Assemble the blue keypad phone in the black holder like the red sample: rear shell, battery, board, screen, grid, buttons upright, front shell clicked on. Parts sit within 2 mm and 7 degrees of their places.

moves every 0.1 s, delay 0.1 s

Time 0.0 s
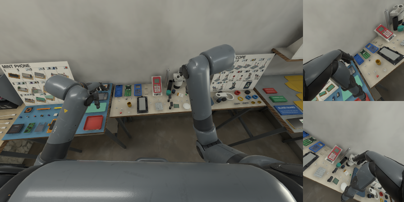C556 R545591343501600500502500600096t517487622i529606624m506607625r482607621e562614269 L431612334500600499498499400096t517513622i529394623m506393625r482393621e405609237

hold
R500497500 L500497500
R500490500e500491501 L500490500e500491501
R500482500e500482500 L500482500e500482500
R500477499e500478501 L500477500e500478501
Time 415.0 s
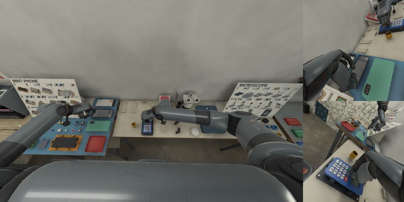C556 R493676326497600499400497503000t516544622i524550624m506547623r487540560e588592287 L397654327500600500442500419002t518467608i525440609m506456575r487460567e380578225

hold
Rr500501498
Rr500501498
Rr500501499
R500500500500500500500r500501499
R501500500
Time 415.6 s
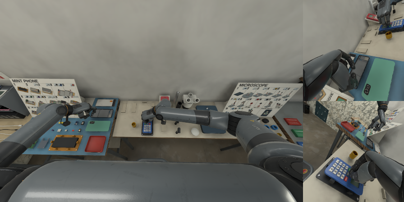C556 R493676326497600499400497503000t516544622i524550624m506547623r487542557e588592287 L397654327500600500442500419002t518467608i525440609m506456575r487460567e380578225

R501500500
R501495499
R501493499500500499500
hold
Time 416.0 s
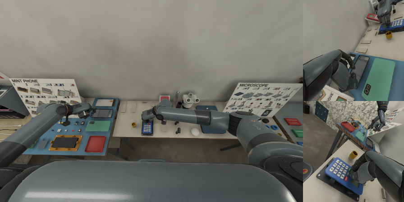C556 R493675326497600499400497503000t516544622i524551624m506547623r486543556e589592287 L397654327500600500442500419002t517467608i525440609m506456575r487460567e380578225

hold
hold
R502492499t505529484i499484492m500489493
R506483496t502508496i500502500m500507500r500499503
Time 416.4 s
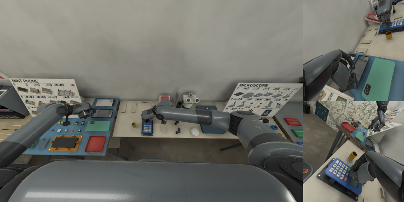C556 R494674326498600499400498503000t516544622i524551624m506547623r486543556e590592287 L397654327500600500442500419002t518467608i525440609m506456575r487460567e380578225

R513475493t501476503i502521502m500528503r500497507
R519471490t500464503i503533502m500539503r500499506
R519470489t500465503i503528501m500532502r500499506
R517473490t500474499i502521498m500520499r500500505
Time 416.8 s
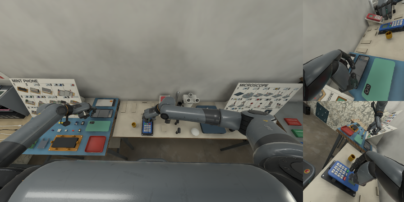C556 R499663323497600500400497503024t517529624i525568626m506570626r487540562e598587285 L397654327500600500442500419002t518467608i525440609m506456575r487460567e380578225

R512480493i501510498
R508488495t500493499
hold
Ri500501500
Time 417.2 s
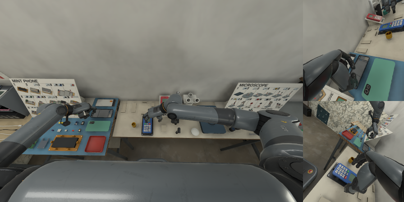C556 R504654320497600499400498503069t517504624i527589625m506590625r487540567e605581282 L397654327500600500442500419002t518467608i525440609m506456575r487460567e380578225

R500500500
hold
hold
hold
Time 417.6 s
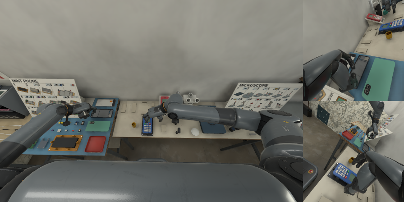C556 R505654319498600499400498503070t517503624i527590625m506590625r487540567e605581282 L397654327500600500442500419002t518467608i525440609m506456575r487460567e380578225

hold
hold
hold
hold
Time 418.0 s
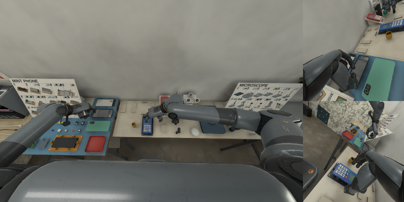C556 R505654319498600499400498503070t517503624i527590625m506590625r487540567e605581282 L397654327500600500442500419002t518467608i525440609m506456575r487460567e380578225

done
